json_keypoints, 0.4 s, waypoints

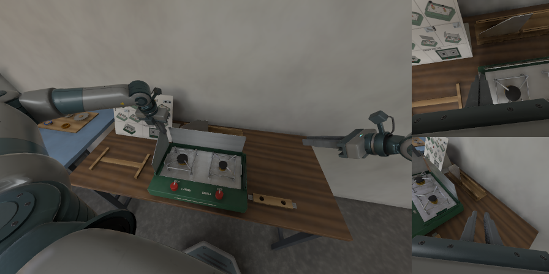R 641 -200 292, 44 63 -64, 81 -58 0, 20. L 525 437 211, 27 6 -96, 21 -98 0, 1. Base. Head 23 46. Camera 129 32 708, 64 27 -72, 39 -92 0
{"right": {"points": [587.5, -274.8, 368.9, 624.7, -188.2, 292.0, 656.9, -211.2, 292.0]}, "left": {"points": [492.0, 429.7, 326.6, 526.9, 426.3, 211.4, 522.4, 446.8, 211.3]}, "base": [0.0, 0.0, 0.000], "head": [0.401, 0.799]}

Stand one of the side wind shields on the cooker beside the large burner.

{"right": {"points": [586.9, -275.0, 368.4, 625.0, -188.4, 292.0, 657.2, -211.5, 292.1]}, "left": {"points": [486.3, 427.5, 324.0, 523.1, 425.3, 209.4, 518.8, 444.8, 209.4]}, "base": [0.4, 0.1, 0.000], "head": [0.400, 0.799]}
